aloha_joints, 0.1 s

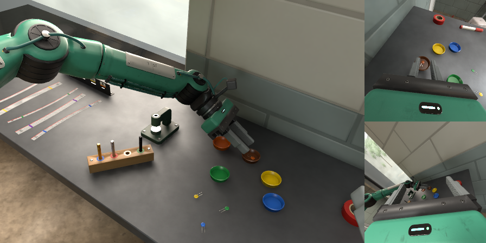R joints -10 48 37 135 -100 47 18, 498 -393 1147, 89 44 -7, 37 -83 -42, 110. L joints 90 4 -127 45 5 43 -91, 786 -86 896, 11 -82 -56, -99 -13 1, 28. Torso joints 616. Camera 140 -308 1471, 66 44 -61, 58 -81 5
[1.570, 0.071, -2.220, 0.779, 0.090, 0.744, -1.594, 0.26, -0.177, 0.836, 0.648, 2.357, -1.751, 0.824, 0.308, 1.00, 0.616]

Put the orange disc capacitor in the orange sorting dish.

[1.559, 0.067, -2.211, 0.770, 0.079, 0.741, -1.592, 0.26, -0.178, 0.833, 0.648, 2.356, -1.750, 0.824, 0.306, 1.00, 0.617]
